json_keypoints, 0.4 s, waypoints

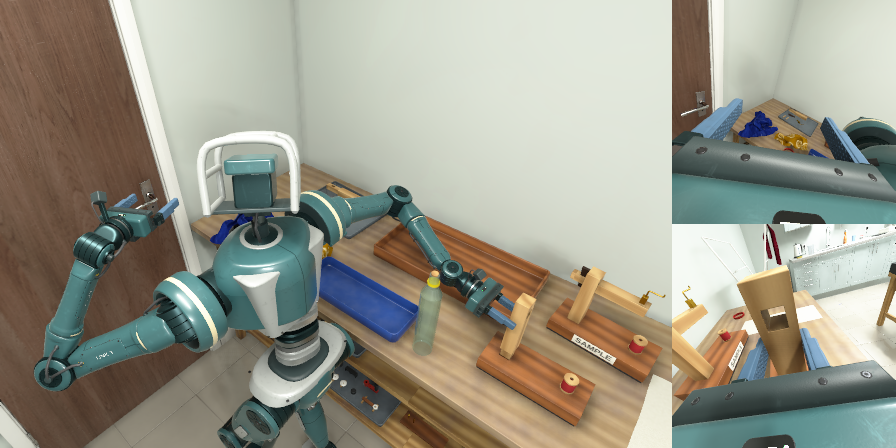R -495 -396 1014, -98 8 -17, 8 100 0, 44. L 303 103 1326, 41 -91 -7, -91 -41 6, 110. Base. Camera -627 519 1944, 51 -61 -61, -78 -63 -1
{"right": {"points": [-377.0, -404.9, 1034.1, -497.4, -427.6, 1014.2, -492.6, -364.2, 1014.1]}, "left": {"points": [254.1, 212.6, 1334.3, 243.8, 76.6, 1329.9, 362.0, 130.0, 1321.9]}, "base": [0.0, 0.0, 0.000]}

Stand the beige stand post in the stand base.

{"right": {"points": [-375.9, -401.9, 1031.2, -495.9, -420.8, 1012.1, -492.2, -367.1, 1011.7]}, "left": {"points": [254.5, 212.4, 1333.9, 244.1, 76.4, 1329.6, 362.4, 129.8, 1321.5]}, "base": [-0.1, 0.0, 0.000]}
